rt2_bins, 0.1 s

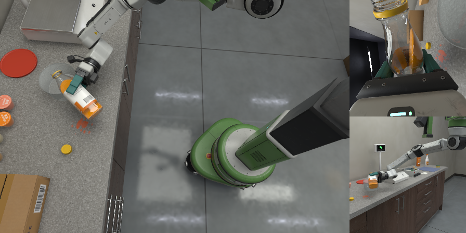R 628 614 1046, -40 91 -7, 20 2 -98, 69. Camera 117 653 1829, 21 -32 -92, -69 -72 9

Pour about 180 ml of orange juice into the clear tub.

0 128 128 128 128 135 127 85
